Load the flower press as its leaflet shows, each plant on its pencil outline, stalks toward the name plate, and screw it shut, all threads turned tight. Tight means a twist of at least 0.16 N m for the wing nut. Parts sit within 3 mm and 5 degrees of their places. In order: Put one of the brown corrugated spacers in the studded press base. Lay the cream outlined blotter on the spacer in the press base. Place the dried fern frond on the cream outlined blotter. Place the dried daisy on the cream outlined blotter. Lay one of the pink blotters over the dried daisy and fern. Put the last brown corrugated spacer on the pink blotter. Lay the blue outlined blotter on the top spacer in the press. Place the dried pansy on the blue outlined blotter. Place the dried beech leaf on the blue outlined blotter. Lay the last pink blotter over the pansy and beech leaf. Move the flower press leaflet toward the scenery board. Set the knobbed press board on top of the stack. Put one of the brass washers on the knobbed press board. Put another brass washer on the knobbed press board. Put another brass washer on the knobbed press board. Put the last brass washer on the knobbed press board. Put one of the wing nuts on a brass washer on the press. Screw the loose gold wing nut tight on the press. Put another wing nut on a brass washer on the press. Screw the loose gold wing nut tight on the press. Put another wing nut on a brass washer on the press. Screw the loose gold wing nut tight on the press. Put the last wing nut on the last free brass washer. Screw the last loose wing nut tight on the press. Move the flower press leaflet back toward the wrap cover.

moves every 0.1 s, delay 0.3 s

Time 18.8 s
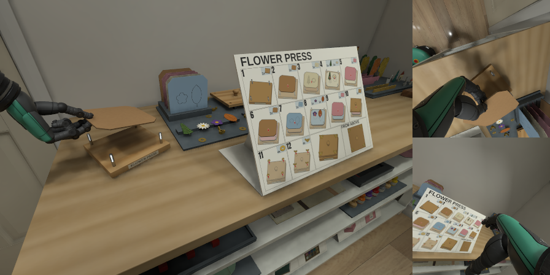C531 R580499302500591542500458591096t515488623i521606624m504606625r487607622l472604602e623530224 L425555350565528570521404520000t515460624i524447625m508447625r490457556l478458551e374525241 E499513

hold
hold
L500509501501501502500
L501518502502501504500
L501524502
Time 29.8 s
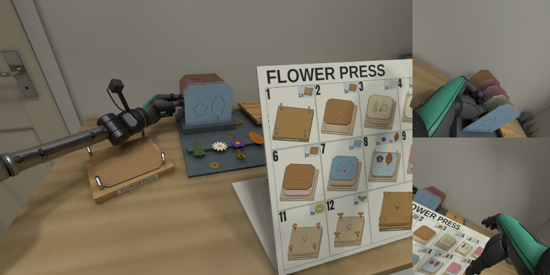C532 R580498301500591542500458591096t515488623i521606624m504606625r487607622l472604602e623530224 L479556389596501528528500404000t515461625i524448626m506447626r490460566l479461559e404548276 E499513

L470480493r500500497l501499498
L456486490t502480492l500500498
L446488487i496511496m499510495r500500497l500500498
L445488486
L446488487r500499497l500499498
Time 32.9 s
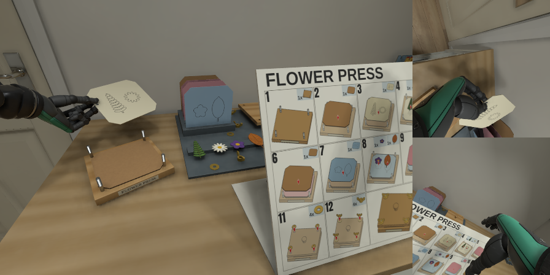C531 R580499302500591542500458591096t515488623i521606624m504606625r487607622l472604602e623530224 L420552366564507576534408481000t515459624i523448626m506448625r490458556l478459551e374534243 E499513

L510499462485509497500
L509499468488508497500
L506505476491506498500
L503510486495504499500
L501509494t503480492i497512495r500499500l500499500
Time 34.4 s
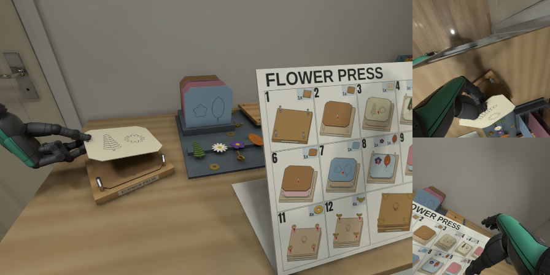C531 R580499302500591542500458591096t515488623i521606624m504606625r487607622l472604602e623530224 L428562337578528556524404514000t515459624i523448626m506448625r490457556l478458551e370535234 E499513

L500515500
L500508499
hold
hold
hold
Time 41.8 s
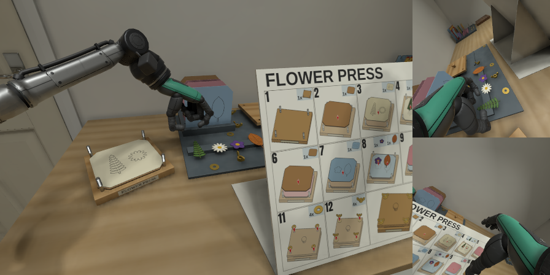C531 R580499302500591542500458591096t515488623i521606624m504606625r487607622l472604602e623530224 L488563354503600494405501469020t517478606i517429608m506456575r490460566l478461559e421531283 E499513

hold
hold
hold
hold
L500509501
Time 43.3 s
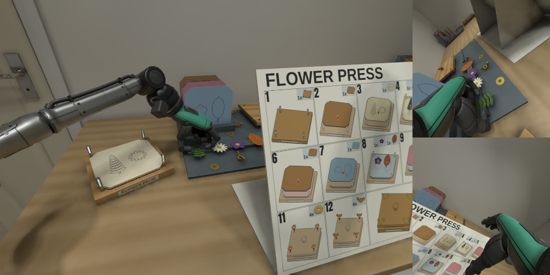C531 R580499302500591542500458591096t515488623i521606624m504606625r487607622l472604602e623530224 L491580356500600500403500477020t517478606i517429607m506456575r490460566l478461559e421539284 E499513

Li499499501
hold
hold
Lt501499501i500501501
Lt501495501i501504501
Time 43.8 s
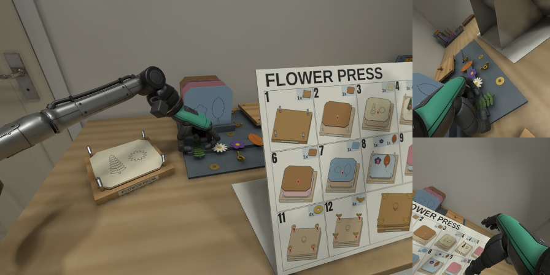C531 R580499302500591542500458591096t515488623i521606624m504606625r487607622l472604602e623530224 L491580356500600500402500478020t517478606i517429607m506456575r490460566l478461559e421539284 E499513

Lt501495500
Li500505500
Li500505500
L499502499t500498500i500505500
Li501505500
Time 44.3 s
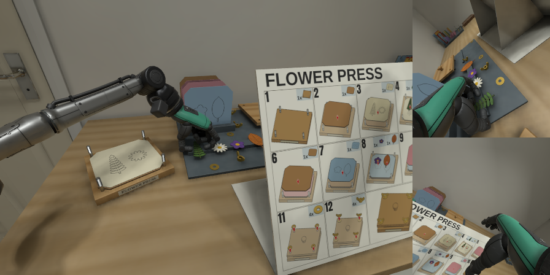C531 R580499302500591542500458591096t515488623i521606624m504606625r487607622l472604602e623530224 L491580356500600500402500478015t517474606i518432608m506456575r490460566l478461559e421539284 E499513

Li500502500
Lt500500499m500500499r500500499
Lt500498499i500503499m501500497r500500497l501499498
hold
L499499500t501497499i501505499m500500497r500500497l501499497
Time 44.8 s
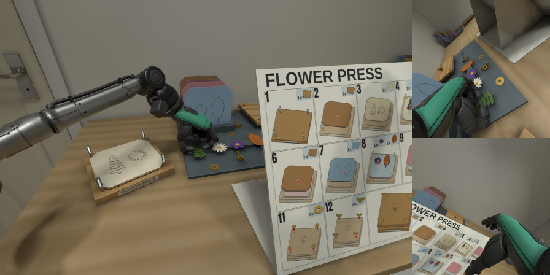C531 R580499302500591542500458591096t515488623i521606624m504606625r487607622l472604602e623530224 L491580355500600500402500478011t517472606i518436608m506457575r490460566l478461559e421539284 E499513

L500495500t500497499m500500497r500500497
L500490500m500500497l500500498
L500484500m500500497r500500497l500500498e501490499
L500482499t500498499i501504498m500500497l500500498
L500482499t500499499i501503498r500499498l500499498
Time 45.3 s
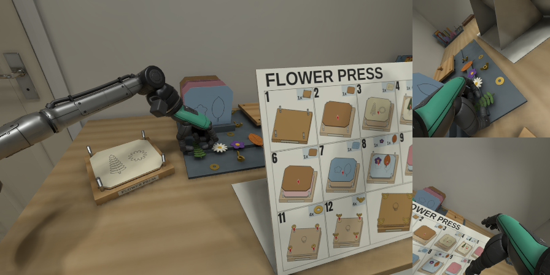C531 R580499302500591542500458591096t515488623i521606624m504606625r487607622l472604602e623530224 L490579355500600499402500478011t518472607i518436608m506456570r490460562l479460556e421539284 E499513

L500489499l500499500
Lm500500501r500499500
Li500503499l500500501
L500500500
hold
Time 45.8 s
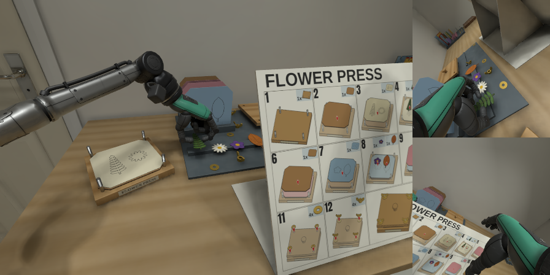C531 R580499302500591542500458591096t515488623i521606624m504606625r487607622l472604602e623530224 L490572355500600500402500478011t518472607i518436608m506456567r490459559l478459554e422535284 E499513

L496498499500499500500
L487494495500497500500
L475489491501495500500
L463485487500493500500
L456484484500491500500e456493479
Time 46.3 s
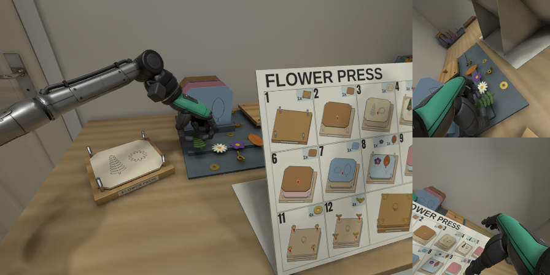C531 R580499302500591542500458591096t515488623i521606624m504606625r487607622l472604602e623530224 L489571355500600499403500477011t518472607i518436608m506456568r490459560l478459554e420535283 E499513

L452486482500490500500e455493475
L450490482500490500500t500498499i501504498e457496473
L449495482499490500500t500497498i501505498m500500499e459500469
L448500482499490500500t500496498r500499499l501500499e462502468
L449503482500490500500i501506498m500499498
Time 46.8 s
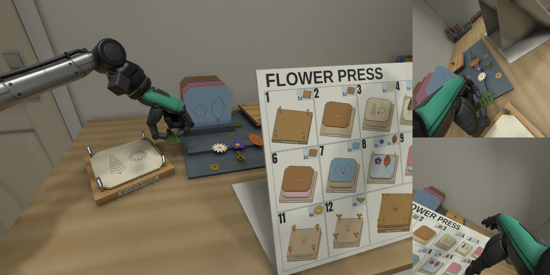C531 R580499302500591542500458591096t515488623i521606624m504606625r487607622l472604602e623530224 L470565348500600501407500464011t518472607i518436608m506456568r490459560l478459554e398533273 E499513

L454508484500491500500m500499498r500499498l500500498
L465517487499493500500
L478524492499496500500m500500499
L490526497499498501500t500498499i501505498
L497520499i501504498m500500501r500500501l501500501
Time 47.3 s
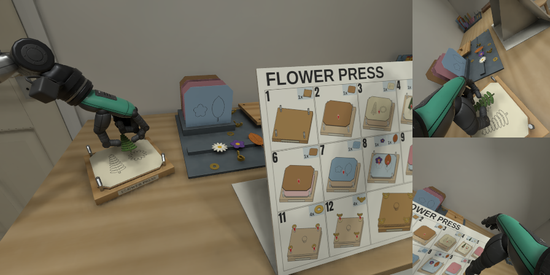C531 R580499301500591542500458591096t515488623i521606624m504606625r487607622l472604602e623530224 L446566340500600501414501449011t518472607i518436609m506455566r490458558l478459553e382535257 E499513

L500510500m500500502
Lr500501502l501500502
L500499500
hold
L500500500
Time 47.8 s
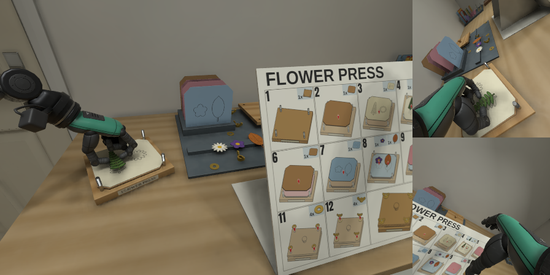C531 R580499301500591542500458591096t515488623i521606624m504606625r487607622l472604602e623530224 L442575338500600500416500446011t518472607i518436609m506456566r490458559l479459553e380538255 E499513

L500504500
L500509500
L499512500500500499500
L499511501
L499507500
hold
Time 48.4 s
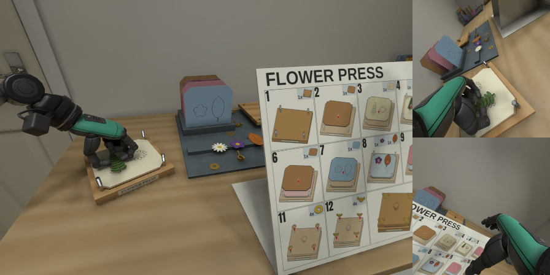C531 R580499301500591542500458591096t515488623i521606624m504606625r487607622l472604602e623530224 L441578338500600500416500446011t518472607i518436608m506456567r490459560l479459554e380539255 E499513

hold
L500506501i500505498
Li500506498
L500505500t500497499m500500499r499499499l500500499
L500503500r499499498
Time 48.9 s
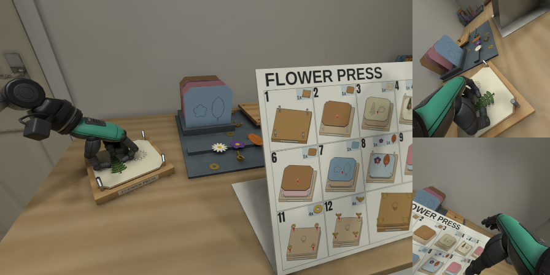C531 R580499302500591542500458591096t515488623i521606624m504606625r487607622l472604602e623530225 L441578339501600501416501446011t518472606i518435607m506456567r490459560l479459554e380539255 E499513

L499501500m500500498l500500498
L499500500500501500500
L499499500500502500500e501496501
L499500499500503500500
L499501499
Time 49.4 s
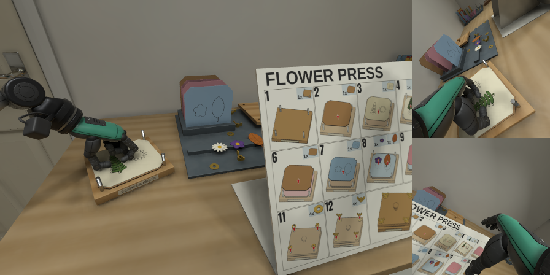C531 R580499301500591542500458591096t515488623i521606624m504606625r487607622l472604602e623530224 L441578338501600500415501447011t518472607i518435608m506456565r490458558l478459553e380539255 E499513

Lt499497499r500500499l500499500
hold
Li501506498
hold
Li501505498
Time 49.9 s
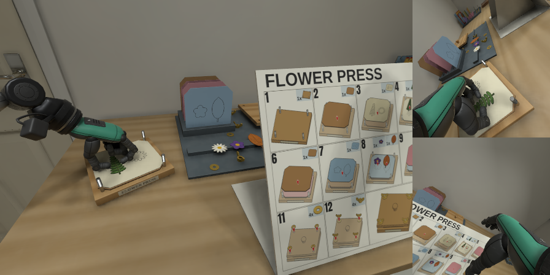C531 R580499302500591542500458591096t515488623i521606624m504606625r487607622l472604602e623530224 L441579338501600500414501449011t518472607i518436608m506456565r490458557l478459552e380539255 E499513

Lt500499499i500502499
Lt500501500i500499500
hold
Lt500503500i500498500
Lt500503500i500497500
Lt499504500i499496500
Lt499504501i499496501
L500500500i499496501
L499494500
L499487500t500502501
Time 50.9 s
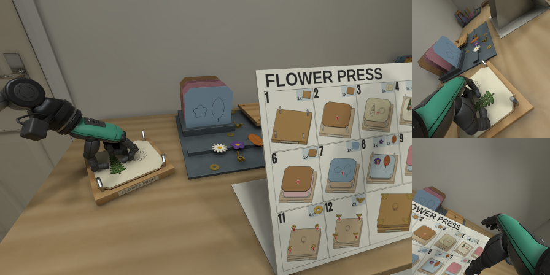C531 R580499302500591542500458591096t515488623i521606624m504606625r487607622l472604602e623530224 L441579338501600500414501449017t517476606i517432607m506456565r490458557l478459552e380539255 E499513

L500480500t501500500m500500502r500501502l500501501
L501479499t500498500i500501500m500501505r500501504l500500503
L501480499t500498499m500500506l501502505
L500483499m500500506l500500503
L500489500m500500504r500500502
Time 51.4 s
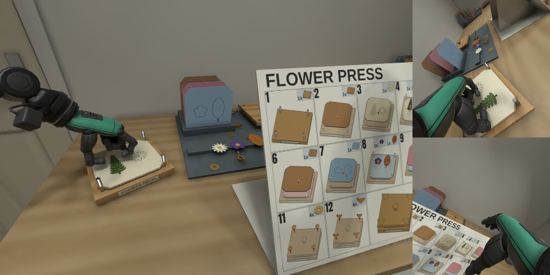C531 R580499302500591542500458591096t515488623i521606624m504606625r487607622l472604602e623530224 L441572338501600500414501449019t517477607i517430608m506456567r490459559l478459553e380537255 E499513

L500494500m500500503r500500502l500500502
hold
Lm500500501r500500502
Lr500500502
L504500501500501500500t500504500i500496499l501500501
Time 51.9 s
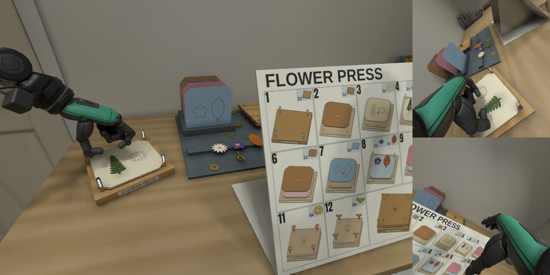C531 R580499302500591542500458591096t515488623i521606624m504606625r487607622l472604602e623530224 L441568338501600500414501449017t517476606i517431608m506456574r490459563l478460558e381536256 E499513

L514499505t499510502i499490501
L527499509r500501501l501501501
L539498512500501501500e519493522
L547498514e525492527
L550497515501501500500e529492529
L551498515501501500500e531495527
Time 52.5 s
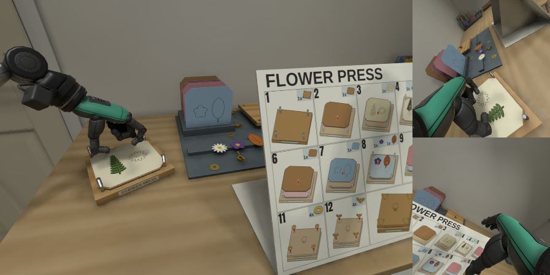C531 R580499302500591542500458591096t515488623i521606624m504606625r487607622l472604602e623530224 L450567341500600500413500450031t516485608i516421609m506456574r490460566l479461560e386535262 E499513

L551497515500501500500e534495526
L552497515500501500500e538495526
L552498516500501500500e540496523
L552497516501502500500e543495521
L551497516e546496519
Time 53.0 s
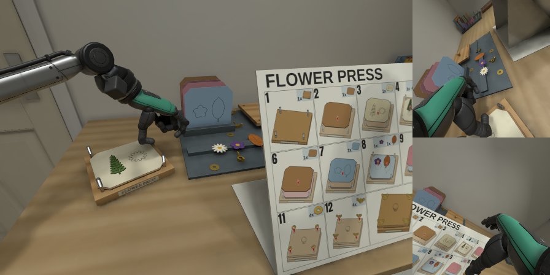C531 R580499302500591542500458591096t515488623i521606624m504606625r487607622l472604602e623530224 L476566349500600499412499452032t516485608i516421609m506456574r490460566l479461560e402531275 E499513

L550498515e547497516
L545501514501501499500e544499512
L536506511
L520512506
L506515502
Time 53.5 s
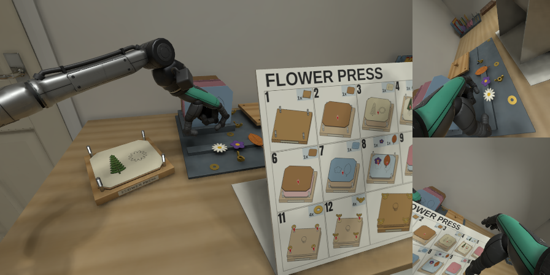C531 R580499302500591542500458591096t515488623i521606624m504606625r487607622l472604602e623530224 L500565356499600500411499454032t516485608i516421609m506456574r490460566l479461560e426530284 E499513

L499510501
hold
hold
L500500499
hold
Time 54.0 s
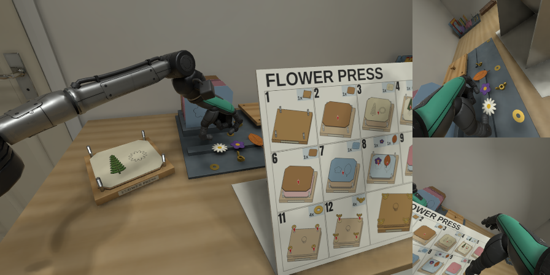C531 R580499302500591542500458591096t515488623i521606624m504606625r487607622l472604602e623530224 L506570358500600500411500454032t516485608i516421609m506456574r490460566l479461560e431532285 E499513

hold
L499507500
L499515500
L499520501499500500500
L499517501
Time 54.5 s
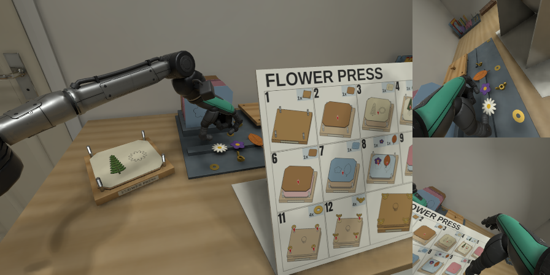C531 R580499302500591542500458591096t515488623i521606624m504606625r487607622l472604602e623530224 L506571358500600501411500454032t516485608i516421609m506456574r490460566l479461560e430533285 E499513

L499513500
L499511499
L500507499
L500503500
hold
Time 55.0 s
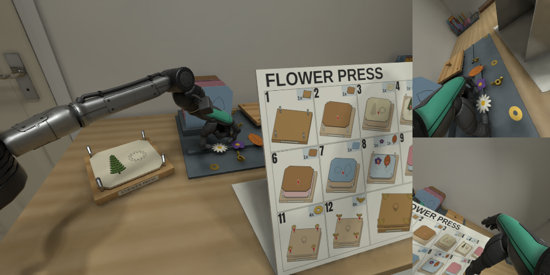C531 R580499302500591542500458591096t515488623i521606624m504606625r487607622l472604602e623530224 L505579358500600500411500454032t516485608i516421609m506456574r490460566l479461560e429537286 E499513

hold
hold
Lt500499500i500501499
Lt501495499i501505499
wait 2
Lt500495500i500505500
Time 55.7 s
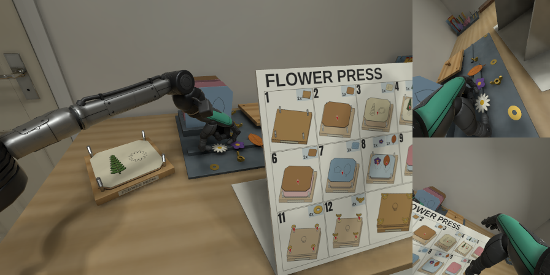C531 R580499302500591542500458591096t515488623i521606624m504606625r487607622l472604602e623530224 L505579358500600500411500454031t516485607i516421608m506456574r490460566l479461560e429537286 E499513

Li500505500
Li500505500
L500502500t500500499i500502499
Lt500497498i500504498m500500497r500500498l500500498
L500499500r500500497
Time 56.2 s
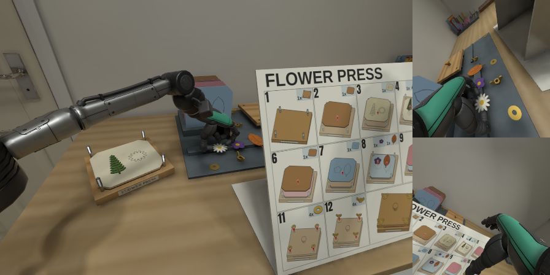C531 R580499302500591542500458591096t515488623i521606624m504606625r487607622l472604602e623530224 L505580358500600500411500454024t516480607i516426608m506456574r490460566l479461560e429537286 E499513

L500495500t500496499m500500497l501500497
L500490500i501505499m500500497r500500497
L500485499m500500497r500500497l501499497
L500482499
L500482500m500500497r500500497l500500498e502488499
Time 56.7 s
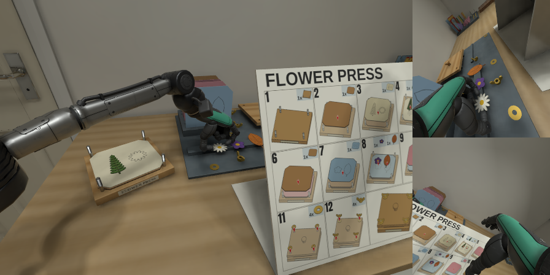C531 R580499302500591542500458591096t515488623i521606624m504606625r487607622l472604602e623530224 L505579358500600500411500454024t516481606i516426607m506456571r490460563l479461557e430536286 E499513

L500488500m500500497r500499498l500500498e502490499
L500494500e501495500
Lm500499498r500499499l500499499
hold
Lr500499499l500499499
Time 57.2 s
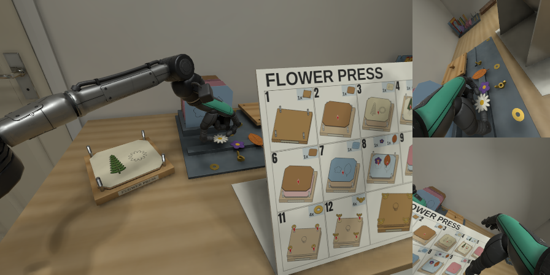C531 R580499302500591542500458591096t515488623i521606624m504606625r487607622l472604602e623530224 L505572358500600500411500454024t516481607i517426608m506456566r490460559l479460554e430532285 E499513

hold
hold
L491499498500498500500
L480498495500495500500
L465496492500492500500
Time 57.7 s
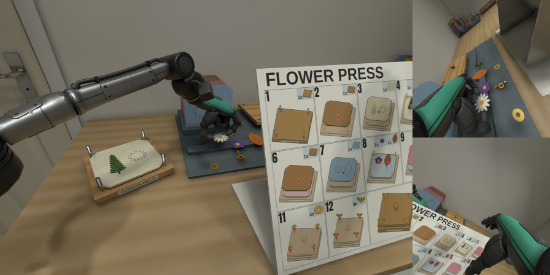C531 R580499301500591542500458591096t515488623i521606624m504606625r487607622l472604602e623530224 L505571358500600500411500454025t516481607i517426608m506455565r490458558l478459552e430532285 E499513

L456495490500491500500
L449495489500490500500e453495482
L447495488500489500500e454495479
L446495488500489501500e456494475
L446495488500489500500
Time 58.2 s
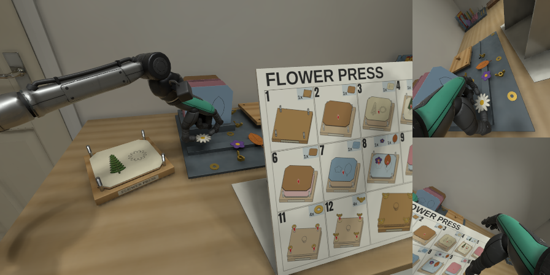C531 R580499301500591542500458591096t515488623i521606624m504606625r487607622l472604602e623530224 L488570355500600500418500443025t516481607i517426608m506455565r490458558l478459552e412531280 E499513

L446494488499489500500
L446495488499489500500
L454502490499490501500
L465511492500492501500
L480519495
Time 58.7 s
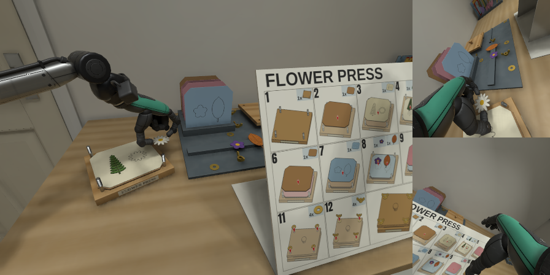C531 R580499302500591542500458591096t515488623i521606624m504606625r487607622l472604602e623530224 L461568349500600500430501428025t516481607i517426608m506455565r490458558l478459552e392531267 E499513

L491521498e494504494
L499517500499500500500
hold
hold
hold
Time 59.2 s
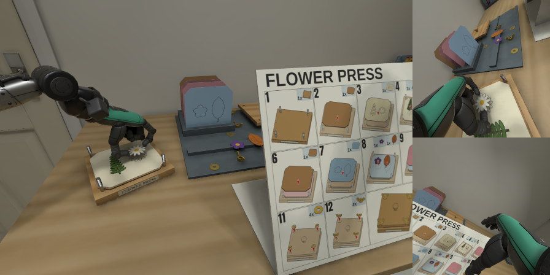C531 R580499302500591542500458591096t515488623i521606624m504606625r487607622l472604602e623530224 L451575347500600500436500423025t516481607i517426608m506455565r490458558l478459552e386533261 E499513

hold
L499503500
L499507501
L498508501
L499506501
hold
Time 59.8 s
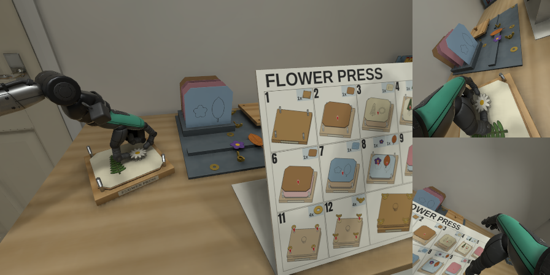C531 R580499302500591542500458591096t515488623i521606624m504606625r487607622l472604602e623530224 L451577347500600500436500423025t516481607i517426608m506455565r490458558l478459552e386534262 E499513

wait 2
Lt500498500i500502500
Lt500500499i500501500
Lt499501500i500499500
Lt499502500i500498500
Lt500503501i500497500
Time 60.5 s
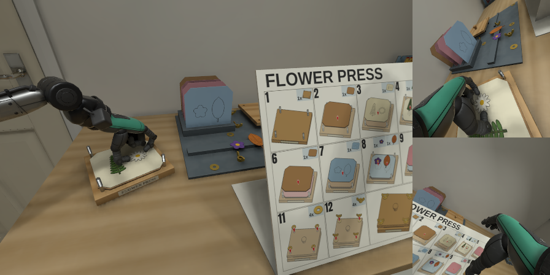C531 R580499302500591542500458591096t515488623i521606624m504606625r487607622l472604602e623530224 L451579347500600500436500423025t516481607i517426608m506455565r490458558l478459552e386534262 E499513

Lt500504502i499496500
Li499496500
Lt500503502i500498500
Lt500503502
hold
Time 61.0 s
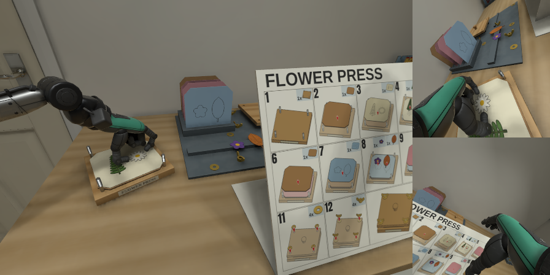C531 R580499302500591542500458591096t515488623i521606624m504606625r487607622l472604602e623530224 L451578347500600500436500423030t516484607i516422607m506455565r490458558l478459552e386534262 E499513

L500498499
L499490499t501503502
L499483499501500499500
L500479500t500499499i499500501m500501503r500500502l500500502
L501480499t500498498m500501505r500501504l500500503
L501481500m500501507l500501503
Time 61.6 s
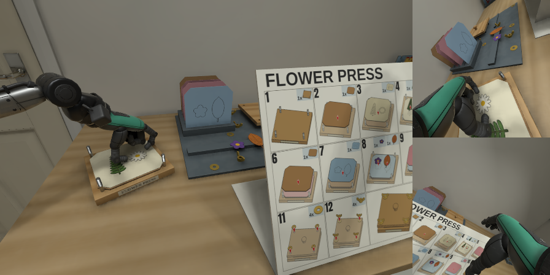C531 R580499302500591542500458591096t515488623i521606624m504606625r487607622l472604602e623530224 L451575347500600500436500423034t516487610i517422607m506455565r490458558l478459552e386533261 E499513

L500486500m500500506
Lm500500504r500500502l500500502
Lr500500502l500500502
Lm500500501
Lr500500502l500500502
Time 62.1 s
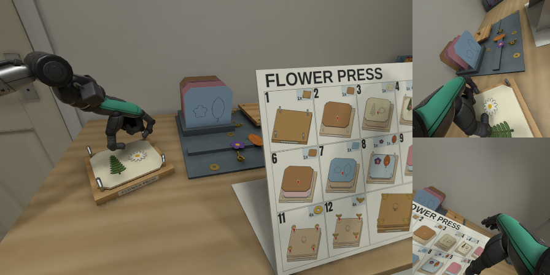C531 R580499302500591542500458591096t515488623i521606624m504606625r487607622l472604602e623530224 L451567347500600501436501423031t516485608i516422608m506456573r490459562l478460556e386531262 E499513

hold
Lt500502503i500497505m500500504l501500501
Lt502509512i502488514m499495523r500500501l501501501
Lt500518515i504479515m498472544
Lt497523511i505478510m498449545
Lt499518505i505489504m498446528r500500501
Lt500510500i505498501m503465508
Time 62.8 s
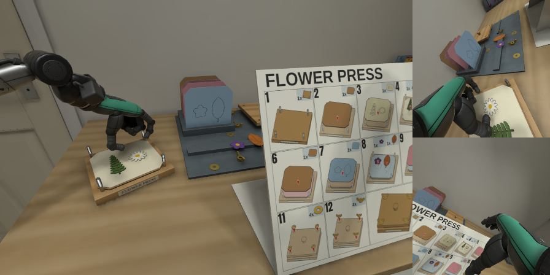C531 R580499302500591542500458591096t515488623i521606624m504606625r487607622l472604602e623530224 L451568347500600501436501423048t517493619i517409622m505452597r490459565l479461559e386531262 E499513

Lt500504500i503499500m502481501
Li502497499m502492500
hold
L500498502499500499500t500493502i500506501m500505500
L500494508498498493500t500488502i500512501m500511500
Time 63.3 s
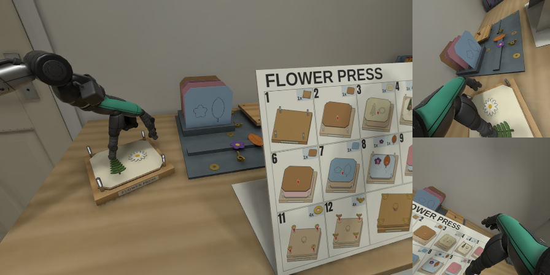C531 R580499302500591542500458591096t515488623i521606624m504606625r487607622l472604602e623530224 L451568347500600501436501423096t515512623i523395625m506395626r490459566l479461559e386531262 E499513

L501490516497495486500t500485501i500512500m500511499
L501487524495492479500m500511500e506505507
L503486529494491474500t500494500i500507499m500512500e509508511
L503485532494490471500i500511500m500512500e511512513
L503487533493490469500t500499498i500513500m500512500e512516512
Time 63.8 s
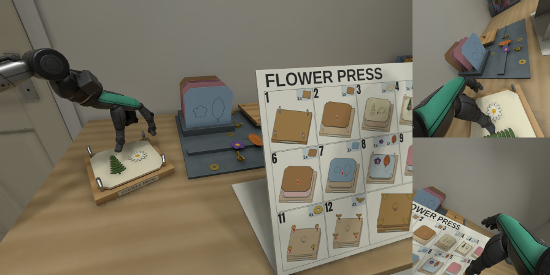C531 R580499302500591542500458591096t515488623i521606624m504606625r487607622l472604602e623530224 L452564353517599497441507420076t515498626i524408625m506406625r490459566l479461559e388533264 E499513

L503488534493489469500t500493499i500512500m500512500
L503491533493489469500t500490500i500512500m500512500
L504493533493489469500t500489500i500512500m500512500
L504495533493489469500t500489500i500512500m500512500
L505496533493489469500t500489500i500512500m500512500
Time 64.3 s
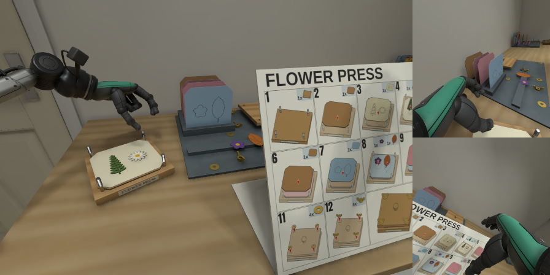C531 R580499302500591542500458591096t515488623i521606624m504606625r487607622l472604602e623530224 L456557369564576493464522409050t515490624i524425625m506425625r490459566l479461559e395540271 E499513

L506497532493488470500t500489500i500505500m500505500
L506500532493487470500t500489500i500505500m500506500e527526511
L507501531492485472500t500488500i500504500e527527509
L507504531490482474500t500498499i500502499m500502499e522525505
L509504529490481478500t501495498i499505499m500505498r500500498l500500499e515519502
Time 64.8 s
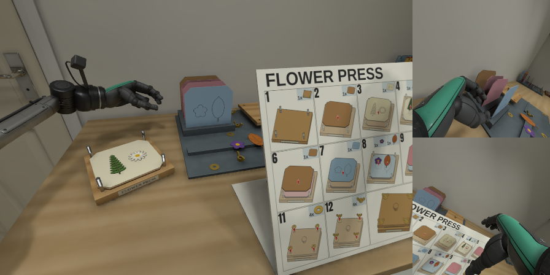C531 R580499302500591542500458591096t515488623i521606624m504606625r487607622l472604602e623530224 L460553385594534502495521402021t515474625i524439625m506439626r490459566l479461559e407551278 E499513

L513509525491483483500t500497500i500501500m500501500r500501500l500500501e515515502
L518513519493487488500t500497500l501500500
L520515512496493493500t500495499i500501499m500501499r500500498l500500499
L518515506t500501500i500499500m500499500r500500499l500500499
Lt500500501i500499500m501500500r500500501l500500501
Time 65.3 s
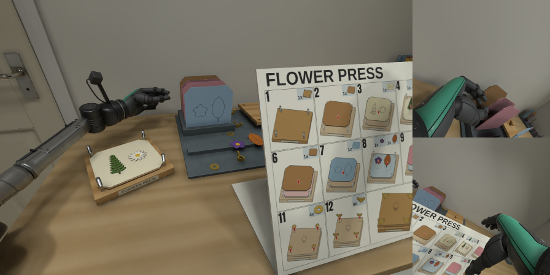C531 R580499301500591542500458591096t515488623i521606624m504606625r487607622l472604602e623530224 L465556400597502526526502403008t515466624i523443625m506443625r490460566l479461560e417560280 E499513

L504503501t500497500i500501500m500501500r499500500l501500500
Lt500494498i500503499m500503499r500500497l500500497
Lt500499500i500499500m500499500r500500499l500500499
Lm500498501r500500502l500500501
Lr500500502l500500502
